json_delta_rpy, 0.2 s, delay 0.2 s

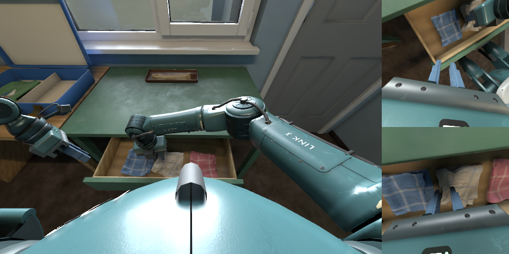R 378 137 685, 2 -11 -99, 9 -99 11, 24. L 318 348 809, -4 -39 -92, -61 -72 33, 22. Base. Head 0 50. Camera 106 0 1207, 65 0 -76, 0 -100 0

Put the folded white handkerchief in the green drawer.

{"right": {"position": {"x": -2.5, "y": -2.1, "z": 19.5}, "rotation": {"roll": 1.4, "pitch": 0.0, "yaw": -1.4}}}
